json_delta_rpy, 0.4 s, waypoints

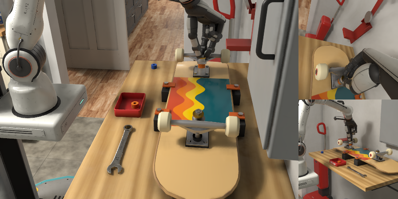R 643 191 142, 4 -17 -98, 64 76 -11, 7, tips 22 52 175, 33 79 177, 8 83 178, -14 61 80, -31 60 72. Base. Camera 647 -903 573, -16 85 -50, 99 16 -4

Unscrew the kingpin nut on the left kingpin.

{"arm": {"position": {"x": 0.8, "y": -0.7, "z": -1.1}, "rotation": {"roll": 0.9, "pitch": 1.2, "yaw": 3.7}, "grip": 0.00, "thumb": {"thumb_x": 0.3, "thumb_y": 22.9, "thumb_z": -8.9}, "index": {"index_x": -2.0, "index_y": -10.8, "index_z": -4.0}, "middle": {"middle_x": -0.1, "middle_y": -13.5, "middle_z": -7.0}, "ring": {"ring_x": -0.2, "ring_y": 0.4, "ring_z": -0.2}, "little": {"little_x": 0.9, "little_y": -0.8, "little_z": 0.8}}, "base": {"forward": -0.4, "left": 0.0, "turn_left": 0.0}}
